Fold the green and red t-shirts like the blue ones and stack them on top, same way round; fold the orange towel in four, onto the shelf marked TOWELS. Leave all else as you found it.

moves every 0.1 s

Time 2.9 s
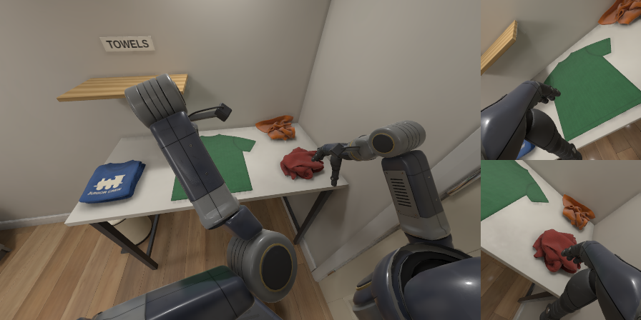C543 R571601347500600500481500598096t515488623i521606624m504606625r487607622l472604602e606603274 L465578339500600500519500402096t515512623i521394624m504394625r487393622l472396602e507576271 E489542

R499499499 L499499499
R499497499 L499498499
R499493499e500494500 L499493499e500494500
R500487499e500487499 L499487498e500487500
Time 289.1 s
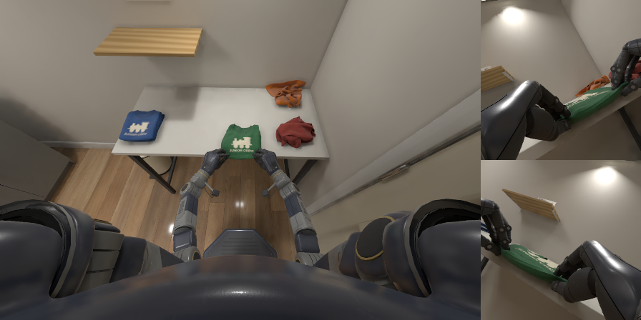C560 R517669353449555566482418554003t515535625i520554626m503553626r488549622l472549610e549631238 L480669353550555567483582445001t516464625i524448626m503446626r487453622l473451610e460630240 E500560

R500487501 L501486501
R500480502 L500479502
R500474503 L500474503
R500472504 L500472504
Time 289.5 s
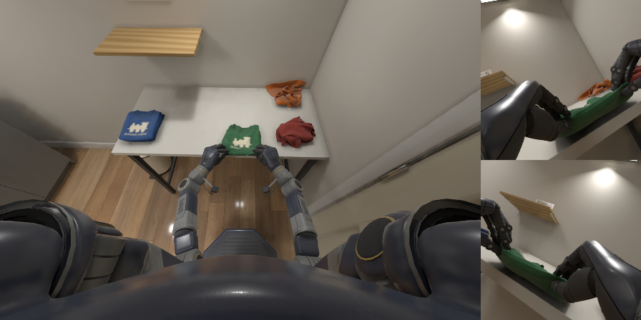C560 R517660355449555566482418554002t515535625i520554627m503553626r488547622l472549610e547631236 L480660355550555566483582445001t516463625i524448626m503447626r487453622l473451610e462629238 E500560

R500471506 L500471505
R500471507 L500471506
R500472508 L500472508
R500472508 L500473509
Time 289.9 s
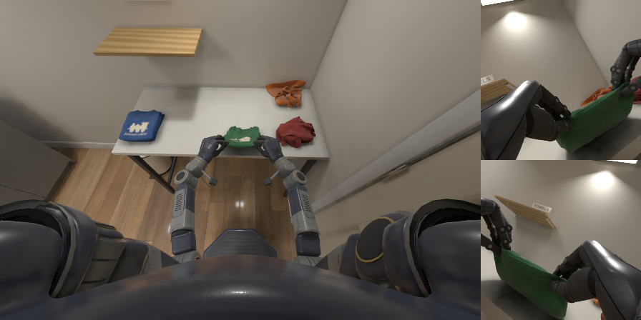C560 R517648358449555566482418555002t515535625i520554627m503553626r488547622l472549610e548631236 L480648358550555566483582445001t516463625i524448626m503447626r487453622l473451610e461630237 E500560

R500473510 L500473510
R500473511 L499473511
R500473511 L499473511
R500473512 L499473511
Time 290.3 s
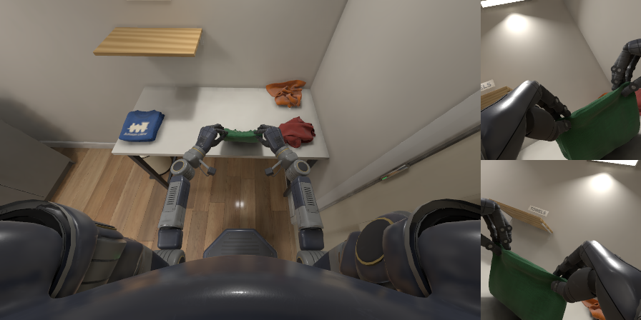C560 R517637363449555566482418554002t515535625i520554627m503553626r488547622l472549610e551631239 L480637363550555566482582445001t516463625i524448626m503447626r487453622l473451610e448631239 E500560

R500473512 L500474511
R500473512 L500474511
R500473512 L500473511501501500500
R501473511500499501500 L500473511500502499500
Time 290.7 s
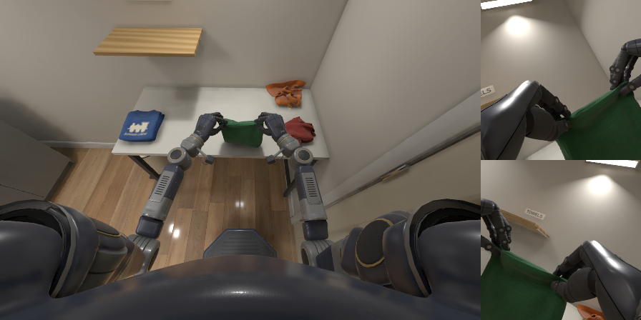C560 R517625369449555566482418554002t515535625i520554627m503553626r488547621l472549610e555631246 L480625369551555566482582446001t516463625i524448626m503447626r487453622l473451610e428629247 E500560

R501474511500498501500e517498520 L501472512500502499500
R500474512500498501500 L500473512
R501474512500498501500 L500473511501502500500e466479529
R500473511500498501500 L500473511500502499500e468476529
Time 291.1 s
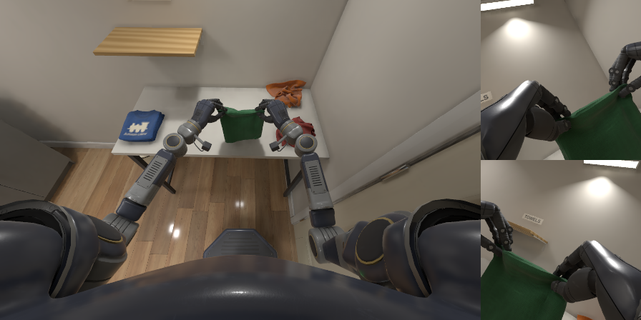C560 R517614375446555564481418554002t515535625i520554627m503553626r488547621l472549610e562630255 L480614374554555564481582446001t516463625i524448626m503447626r487453622l473451610e412621259 E500560

R501476510500498501500 L500476510500502499500e475477527
R501480509 L500479508e482480522
R501485506500499500500 L500485506500501500500e489486515
R501490503 L500491503e495492509
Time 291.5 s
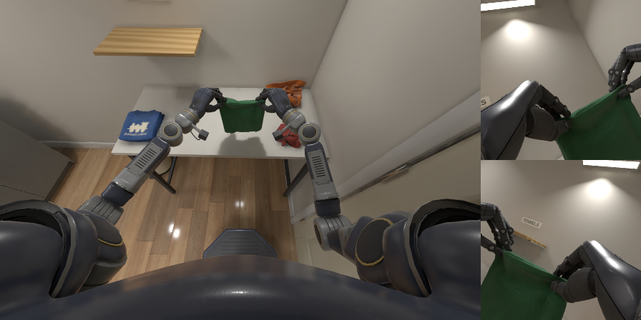C560 R517607378445555563480418554002t515535625i520554626m503553626r488547621l472549610e567628262 L480606378555555563481582446001t516463625i524448626m503447626r487453622l473451610e403612269 E500560

L500495500e499497504
R500498499 Le501500502
Le502501501
Le502501501
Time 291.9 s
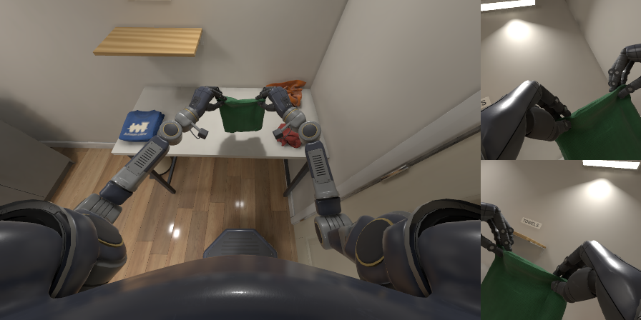C560 R517606379445555563480418554002t515535625i520554626m503553626r488547621l472549610e568627263 L480606378555555563481582446001t516463625i524448626m503447626r487453622l473451610e402611270 E500560

Le502501501
Le502501501
Le501501501
Le501501501
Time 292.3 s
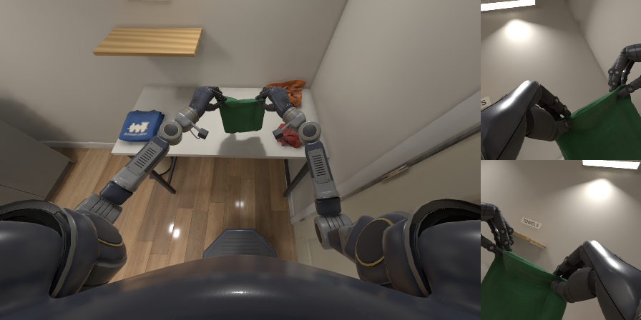C560 R517606379445555563480418554002t515535625i520554626m503553626r488547621l472549610e567627263 L480606378555555563481582446001t516463625i524448626m503447626r487453622l473451610e402611270 E500560

hold
hold
hold
hold
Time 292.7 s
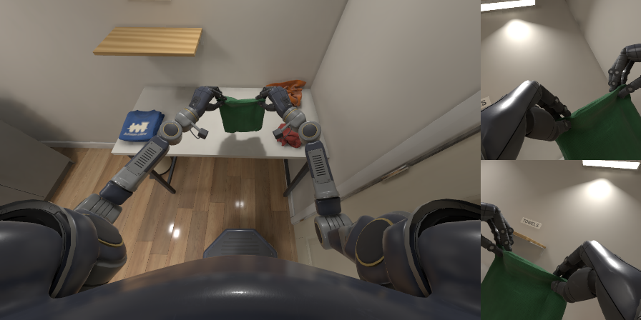C560 R517606379445555563480418554002t515535625i520554626m503553626r488547621l472549610e567627263 L480606378555555563481582446001t516463625i524448626m503447626r487453622l473451610e402611270 E500560

hold
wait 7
B501502500
B502507500
B504514500
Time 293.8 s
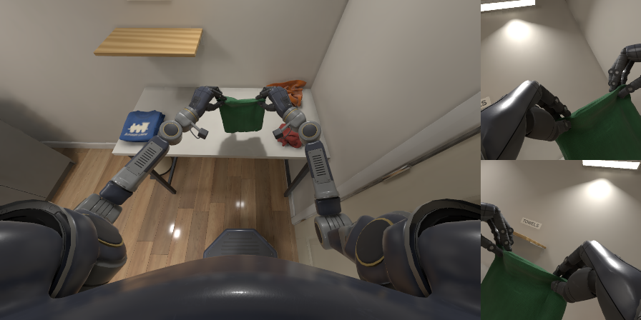C560 R517606379444555563481418554002t515535625i520554626m503553626r488547621l472549610e567627263 L480605378555555563480582446001t516463625i524448626m503447626r487453622l473451610e402611270 E500560

B507522500
B510530500
B512536500
B513542500
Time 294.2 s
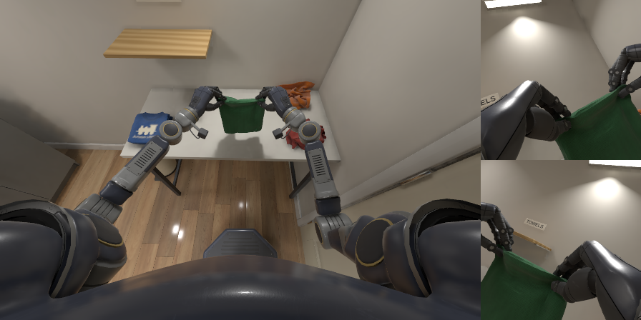C560 R517606379445555563480418554002t515535625i520554626m503553626r488547621l472549610e569627263 L480606379555555563481582446001t516463625i524448626m503447626r487453622l473451610e404611269 E500560

B515548500
B516553500
B518558500
B519561500
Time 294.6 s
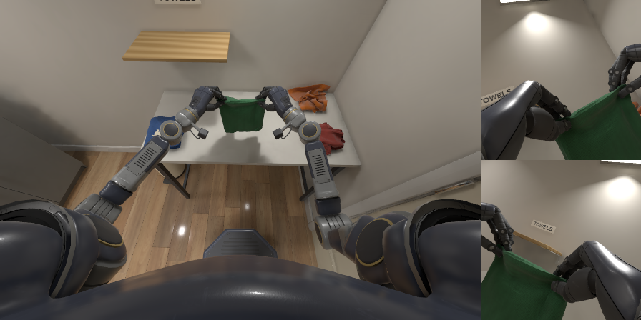C560 R517606379445555563480418554002t515535625i520554626m503553626r488547621l472549610e570627262 L480606378555555563481582446001t516463625i524448626m503447626r487453622l473451610e405611269 E500560

B521564500
B521566501
B521568501
B521568500
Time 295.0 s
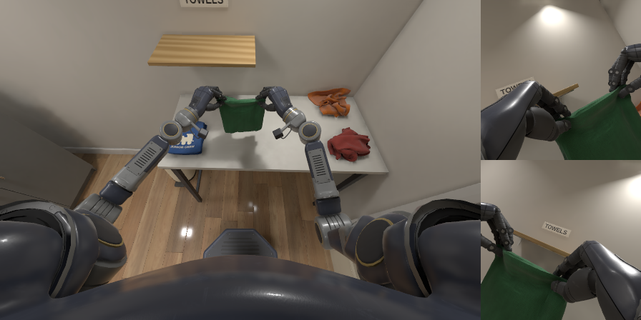C560 R517606379445555563480418554002t515535625i520554626m503553626r488547621l472549610e571627262 L480606378555555563481582446001t516463625i524448626m503447626r487453622l473451610e406611268 E500560

B522567500
B521566500
B520564500
B519561500
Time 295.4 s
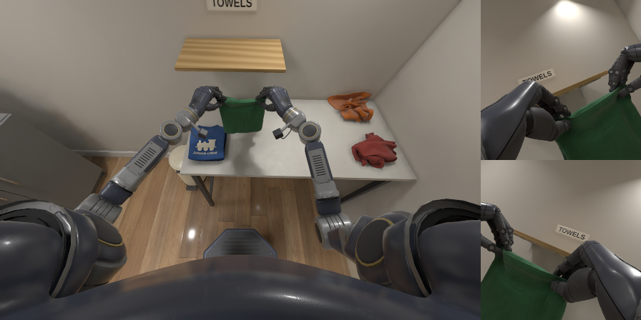C560 R517606378445555563480418554002t515535625i520554626m503553626r488547621l472549610e571627262 L480606378555555563481582446001t516463625i524448626m503447626r487453622l473451610e406611268 E500560

B518557500
B517552500
B515547500
B513541500
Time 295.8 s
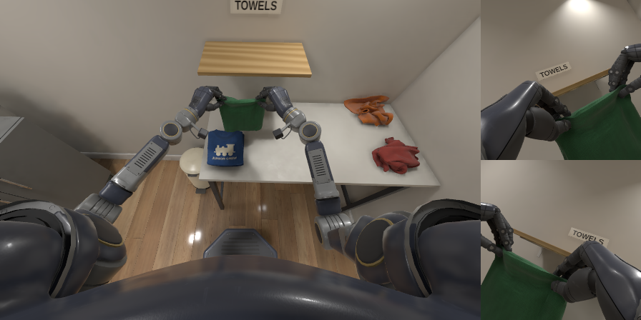C560 R517606378445555563480418554002t515535625i520554626m503553626r488547621l472549610e570627262 L480606378555555563481582446001t516463625i524448626m503447626r487453622l473451610e405611269 E500560

B511535500
B509528500
B506521500
B504514500
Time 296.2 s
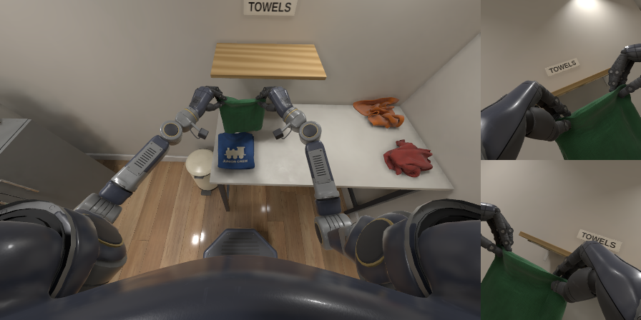C560 R517606378445555563480418554002t515535625i520554626m503553626r488547621l472549610e569627262 L480606378555555563481582446001t516463625i524448626m503447626r487453622l473451610e404611269 E500560

B502507500
hold
hold
hold
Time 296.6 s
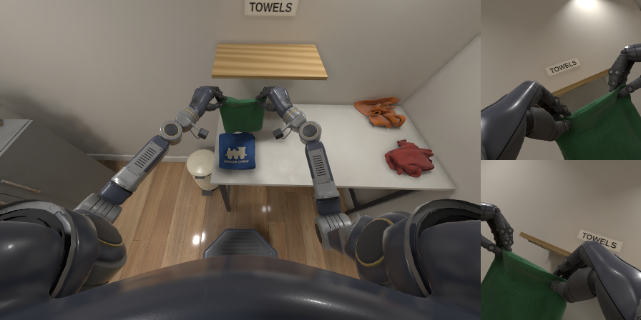C560 R517606379445555563480418554002t515535625i520554626m503553626r488547621l472549610e567627263 L480606378555555563480582446001t516463625i524448626m503447626r487453622l473451610e402611270 E500560

hold
hold
hold
hold
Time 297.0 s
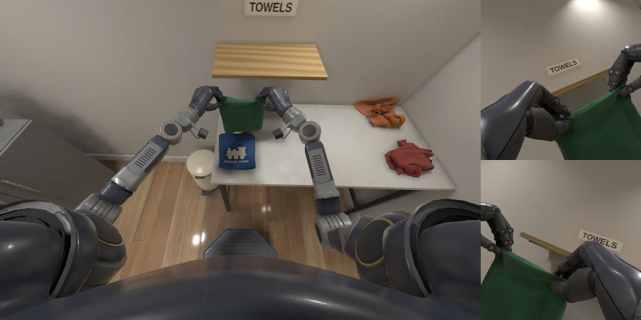C560 R517606379445555563480418554002t515535625i520554626m503553626r488547621l472549610e568627263 L480606378555555563481582446001t516463625i524448626m503447626r487453622l473451610e402611270 E500560

hold
hold
hold
hold
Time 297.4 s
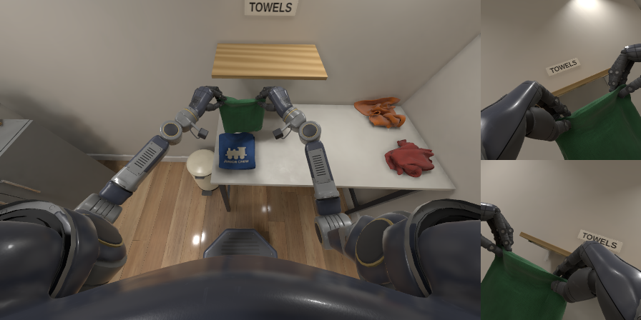C560 R517606379445555563480418554002t515535625i520554626m503553626r488547621l472549610e567627263 L480606378555555563481582446001t516463625i524448626m503447626r487453622l473451610e402611270 E500560

hold
R498501501 L498500501
R495502504 L495502503
R491503507 L492504506
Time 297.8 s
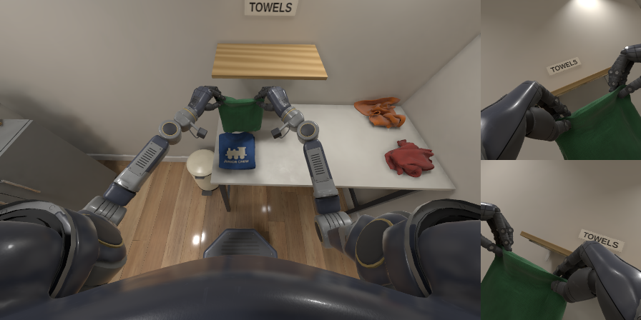C560 R515606380445555563480418554002t515535625i520554626m503553626r488547621l472549610e568627264 L479606380555555563481582446001t516463625i524448626m503447626r487453622l473451610e404613269 E500560

R489505509 L489505508
R488506511 L488506509
R488506510 L488506509
R490504508 L490504507
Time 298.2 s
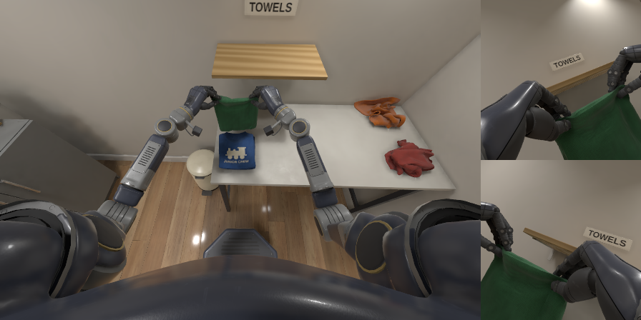C560 R510609385445555563480418554002t515535625i520554626m503553626r488547621l472549610e568626269 L473609384555555563481582446001t516463625i524448626m503447626r487453622l473451610e411618268 E500560

R494502505 L493502504
R497500502 L497500501
L499500499
R501501497 L500501498
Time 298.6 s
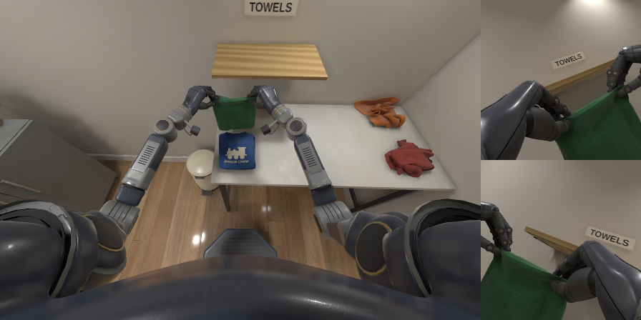C560 R509610386445555563480418554002t515535625i520554626m503553626r488547621l472549610e568625271 L472610385555555563481582446001t516463625i524448626m503447626r487453622l473451610e412619268 E500560

R501504496 L500503497
R500508494 L500508494
R500511492 L500512492
R501514490 L500514490
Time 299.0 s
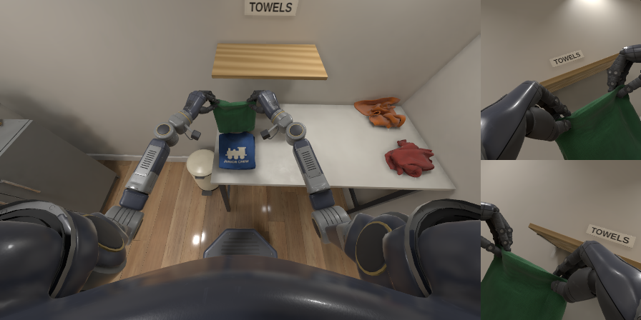C560 R509614384445555563480418554002t515535625i520554626m503553626r488547621l472549610e566626268 L472614383555555563481582446001t516463625i524448626m503447626r487453622l473451610e415621265 E500560

R501515488 L501515488
R500516486499501499500 L501515486499500501500e507507486
R500515485 L501515485e505506486
R501515485 L501515485
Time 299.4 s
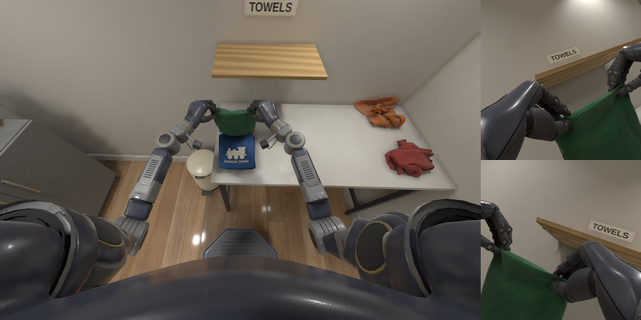C560 R509621378446556563480419555002t515535625i520554626m503553626r488547621l472549610e563629261 L472621377555556562480581445001t516463625i524448626m503447626r487453622l473451610e419625259 E500560

R501514485499500500500 L501515485499499500500
R502514485 L501514484499499501500
R502514484499501499500 L502514484499500501500
R502514484 L502514484
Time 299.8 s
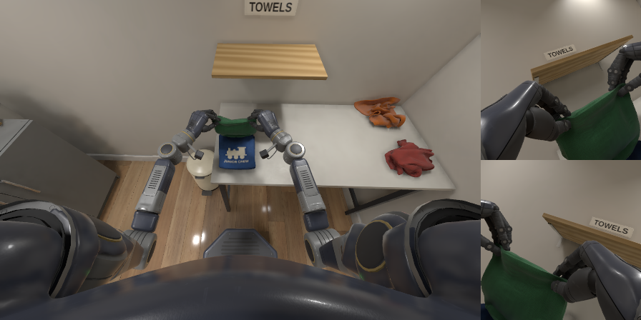C560 R510628372447557562480420556002t515535625i520554626m503553626r488547621l472549610e559631253 L473628371554557562480580444001t516463625i524448626m503447626r487453622l473451610e426628251 E500560

R502514484499500500500 L502514483499500501500
R502514484499500500500 L502513483
R501513484499501499500 L502513484499500500500
R501514484 L502514484499500500500
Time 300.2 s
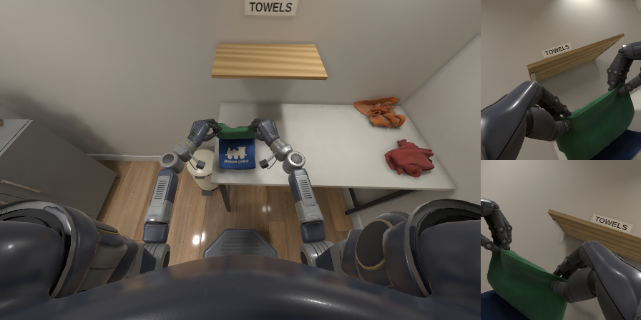C560 R510634365448558562480421558002t515535625i520554626m503553626r488547621l472549610e555631245 L474634364553558562480580443001t516463625i524448626m503447626r487453622l473451610e437631243 E500560

R502514484499500500500 L501514484499499501500
R502514484499500500500 L501514484
R501514484499501499500 L502514485499500501500e547496494
R501515485 L502515485499500501500e542494496
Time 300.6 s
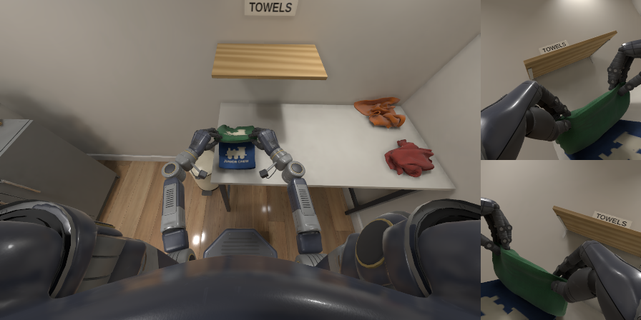C560 R511641359449560562480422559002t515535625i520554626m503553626r488547621l472549610e550631237 L474641358552559562480579442001t516463625i524448626m503447626r487453622l473451610e456630239 E500560

R501515485499501500500 L501514485499499501500e533493495
R501515484499501500500 L502515484
R501514484499501499500 L501514484499500501500
R501514484 L501514484
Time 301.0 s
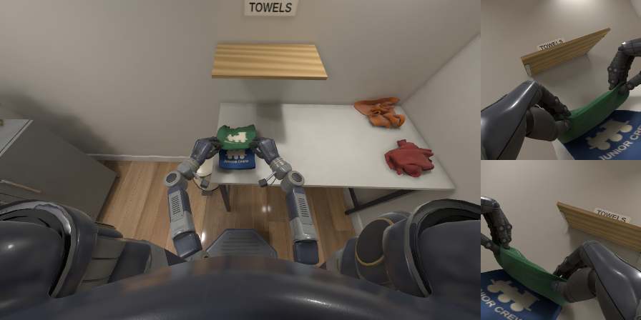C560 R512647352450561562480422560002t515535625i520554626m503553626r488547621l472549610e545630231 L475647351551560562480578441001t516463625i524448626m503447626r487453622l473451610e469627237 E500560

R501514485 L501514484499499500500
R501514484499501499500 L501514484498499501500
R502513484 L501514484
R501512483498500499500 L501512483499500501500
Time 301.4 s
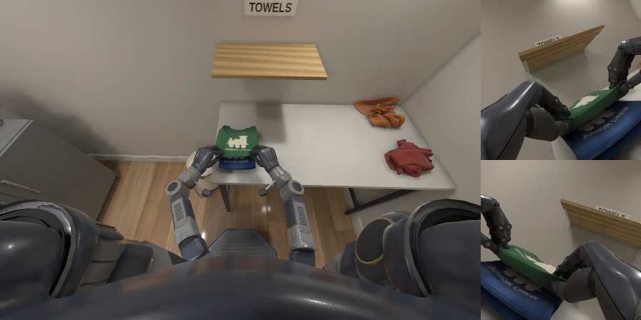C560 R512654346451562562480423561002t515535625i520554626m503553626r488547621l472549610e540628226 L475654344549562561480577439001t516463625i524448626m503447626r487453622l473451610e476625234 E500560

R501512483 L501512483498500500500
R501510485498500500500e488495491 L501510485498500501500
R501509487498500500500 L501509487498500501500
R500506490 L500506490
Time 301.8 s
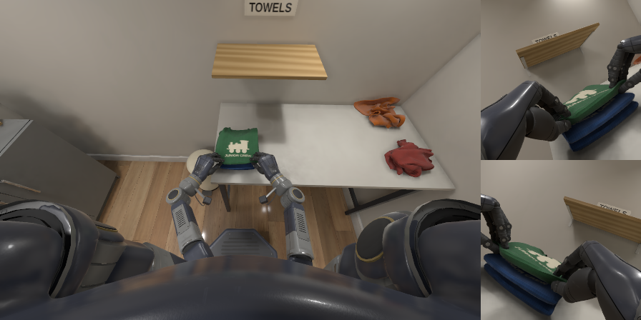C560 R513658340451564560480425563002t515535625i520553626m503553626r488547622l472549610e536626222 L476658339549564560479575437001t516464625i524448626m503447626r487453622l473451610e480622232 E500560

R500504493499500499500 L500503493499500500500
hold
L500501499
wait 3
L500500499
hold
hold
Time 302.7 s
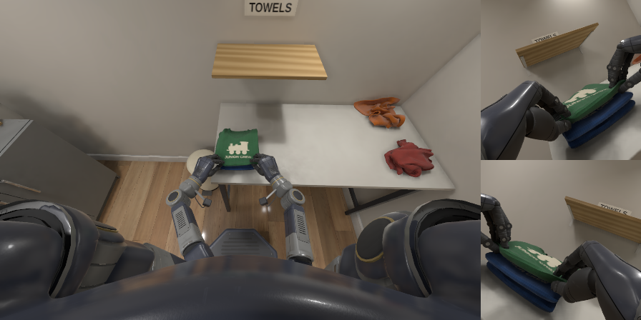C560 R513658339452564560479425563002t515535625i520553626m503553626r488548622l472549610e535625221 L476659337549564560480575437001t516464625i524448626m503447626r487453622l473451610e481622232 E500560

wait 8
R500501498t503528488i499484493m502492495r500499499l500502500 L500500499t502473488i495514494m501508496r500497500l499497500
R500500498t501512495i500497498m501502498r500508500l499508501 L500499498t500489495i497503498m501498498r499489501l499493500
R499500498t500495499i501510499m501513499r500516500l499517500 L500498498t499506499i498488500m501488500r500485500l499482500
R499499498t500490500i501514500m501513499r500521501l500518500 L500498498t500512500i500489499m501487499r500484500
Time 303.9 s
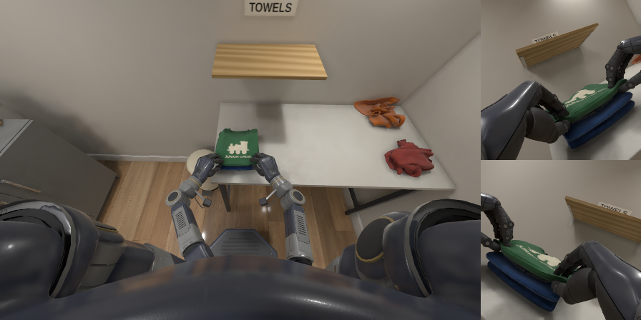C560 R513658338452564559479426564009t515535624i521559626m504560625r488558622l471560610e535625220 L476658337548564559479574437008t515464624i521442626m504440626r487442622l472440610e482621231 E500560

R500498497t500487500i501514498m501513499r500515500l501511499 L500498498t500514500i500484498m501487499r501490499
R500498497t499488500i500509499m500507500l501507499 L500498498i500490499m500493499r500492500l501492500
R500498498t499489500i500502499m500502500r500501499 L500498497t500508500i500495500m500498500
R500498498t499490501 L500498497t499507501i500500501r500497500
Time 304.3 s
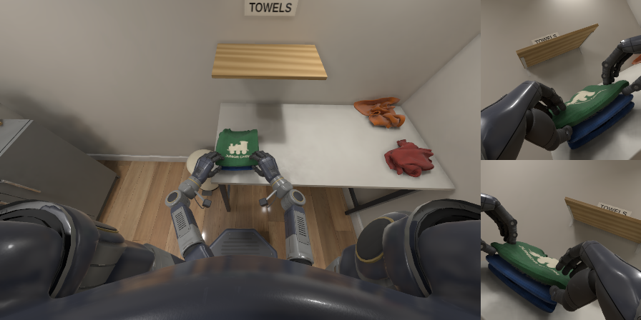C560 R513657338452564559479426564028t515526623i521570625m504569625r487569622l472570609e534624220 L476657336548564559479574436029t515474624i521430625m504431625r487432622l472429610e482621231 E500560

R501499496 L499499496t499506501
R501500493l500501500 L498499494
R503500489e500496492 L496499490
R505499485e503495488 L495499486
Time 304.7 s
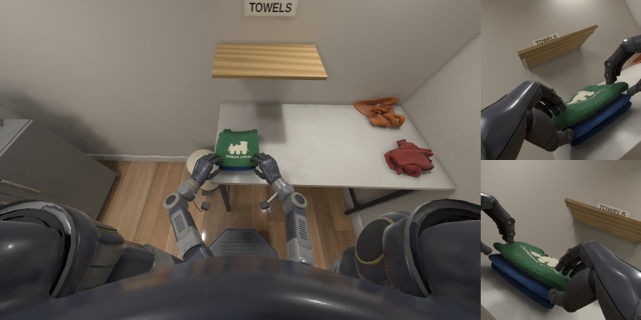C560 R514657335452565559479426564032t515522624i521569625m504568625r487569621l472571609e534623217 L475657334548564559479574436032t515478624i521431626m504431625r487431622l473429610e483620230 E500560

R507497483t500500501e503495486 L492497483t500498500
R509495482t500505500e500494486 L490495482t500496500
R512492483e501493486 L488492482
R513490484t500504500e500493487 L487490484
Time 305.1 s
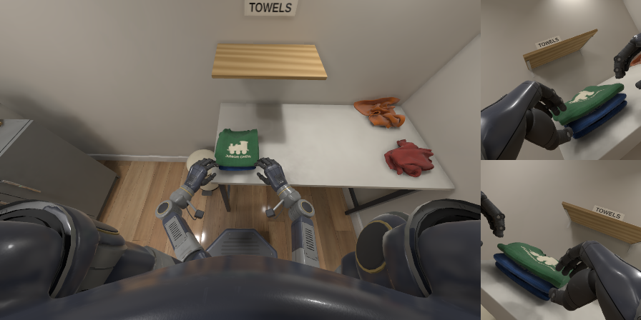C560 R519655327452564559479426564029t515524624i521569625m504568625r487569621l472571609e534621211 L470655326548564560479575437029t515475624i521431626m504431625r487431622l473429610e486618229 E500560

R512488488499500500500 L487488488499500501500
R511487493498500499500 L489488493498500501500
R509487496496501498500 L490488497496500502500
R509488498495501497500 L491488499494499503500e502499501
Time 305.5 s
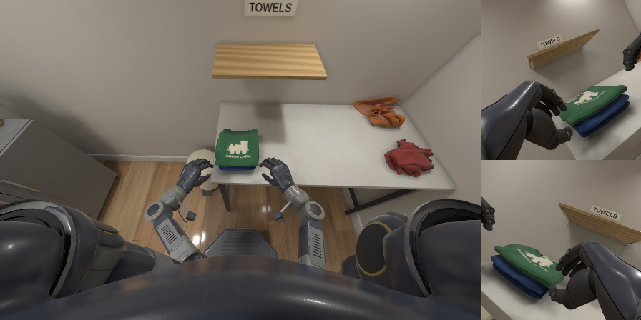C560 R523649324454568557478429567028t515525625i521569625m504568625r487569621l472571609e534619208 L465650323546568557478571433029t515475624i521431626m504432625r487431622l472429610e486618228 E500560

R508488499494501496500 L491487499494499504500
R508487500494501496500 L492487499494499504500
R507487499494501496500 L493487500494499504500
R507487499494501497500 L493487500494499504500
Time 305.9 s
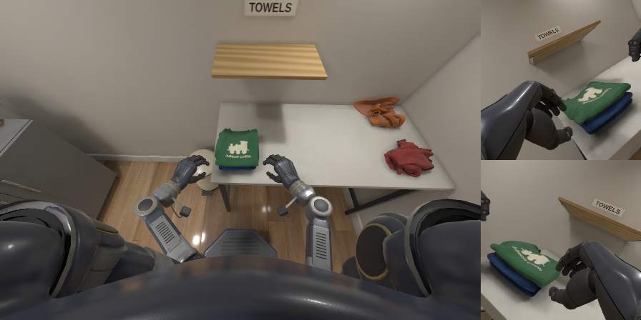C560 R527644324459576551475437574028t515525625i521569625m504568625r487569621l472571609e536618207 L462644323541576551475563426029t515475624i521431626m504432625r487431622l473429610e486618228 E500560

R506487500493501497500 L493487500494499503500
R506486500493501496500 L494487500494499503500
R505486500494501496500 L495487500493499504500
R505487500494501497500 L495486499493498504500
